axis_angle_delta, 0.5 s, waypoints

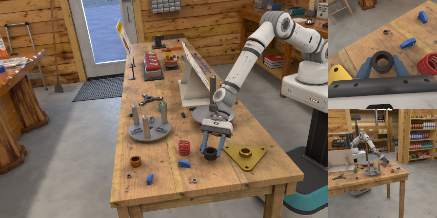R 823 213 42, 60 49 -64, 63 -77 0, 50. Base. Camera 1253 895 638, -32 -83 -45, -91 40 -9

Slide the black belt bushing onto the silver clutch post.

position: -2.8 -3.6 10.4; rotation: -0.02 -0.03 1.00 2.6; gripper: 4.0
